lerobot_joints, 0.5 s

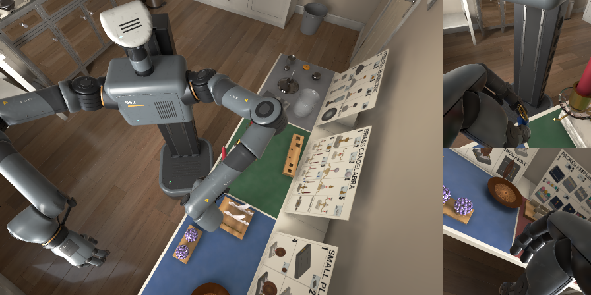R joints 95 81 -94 112 102 -40 3, 601 -181 223, 0 0 -100, 71 70 0, 38, tips 17 20 123, 26 74 125, 6 74 125, -13 40 66. L joints 100 64 -106 105 144 -91 -71, 392 205 168, -39 43 -81, 64 76 10, 3, tips 17 -32 123, 25 -59 125, 6 -45 64, -14 -43 56. Torso joints 598. Base. Camera 650 225 996, -45 3 -89, 8 100 0
{"right_j1.pos": 95.1, "right_j2.pos": 81.1, "right_j3.pos": -94.2, "right_j4.pos": 112.3, "right_j5.pos": 101.9, "right_j6.pos": -39.7, "right_j7.pos": 3.2, "right_grip.pos": 39, "right_thumb_x.pos": 16.6, "right_thumb_y.pos": 19.8, "right_thumb_z.pos": 123.3, "right_index_x.pos": 26.0, "right_index_y.pos": 74.1, "right_index_z.pos": 124.5, "right_middle_x.pos": 5.6, "right_middle_y.pos": 73.8, "right_middle_z.pos": 124.6, "right_ring_x.pos": -13.1, "right_ring_y.pos": 40.3, "right_ring_z.pos": 66.4, "left_j1.pos": 100.5, "left_j2.pos": 64.2, "left_j3.pos": -105.6, "left_j4.pos": 105.1, "left_j5.pos": 144.1, "left_j6.pos": -90.6, "left_j7.pos": -70.9, "left_grip.pos": 3, "left_thumb_x.pos": 16.6, "left_thumb_y.pos": -32.4, "left_thumb_z.pos": 123.1, "left_index_x.pos": 24.6, "left_index_y.pos": -59.1, "left_index_z.pos": 124.9, "left_middle_x.pos": 5.6, "left_middle_y.pos": -44.9, "left_middle_z.pos": 63.6, "left_ring_x.pos": -13.6, "left_ring_y.pos": -42.7, "left_ring_z.pos": 56.2, "t1.pos": 597.7, "forward.pos": 0.0, "left.pos": 0.0, "turn_left.pos": 0.0}

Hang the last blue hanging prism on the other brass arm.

{"right_j1.pos": 95.1, "right_j2.pos": 81.2, "right_j3.pos": -94.1, "right_j4.pos": 112.3, "right_j5.pos": 102.0, "right_j6.pos": -39.8, "right_j7.pos": 3.3, "right_grip.pos": 39, "right_thumb_x.pos": 16.7, "right_thumb_y.pos": 20.1, "right_thumb_z.pos": 123.3, "right_index_x.pos": 25.7, "right_index_y.pos": 74.2, "right_index_z.pos": 124.6, "right_middle_x.pos": 5.6, "right_middle_y.pos": 73.9, "right_middle_z.pos": 124.5, "right_ring_x.pos": -13.2, "right_ring_y.pos": 40.3, "right_ring_z.pos": 66.5, "left_j1.pos": 97.5, "left_j2.pos": 59.6, "left_j3.pos": -108.5, "left_j4.pos": 109.7, "left_j5.pos": 135.7, "left_j6.pos": -88.9, "left_j7.pos": -78.9, "left_grip.pos": 0, "left_thumb_x.pos": 18.8, "left_thumb_y.pos": -40.2, "left_thumb_z.pos": 121.1, "left_index_x.pos": 23.6, "left_index_y.pos": -51.3, "left_index_z.pos": 121.8, "left_middle_x.pos": 5.6, "left_middle_y.pos": -45.0, "left_middle_z.pos": 63.6, "left_ring_x.pos": -13.4, "left_ring_y.pos": -42.8, "left_ring_z.pos": 56.2, "t1.pos": 597.1, "forward.pos": 0.0, "left.pos": 0.0, "turn_left.pos": 0.0}
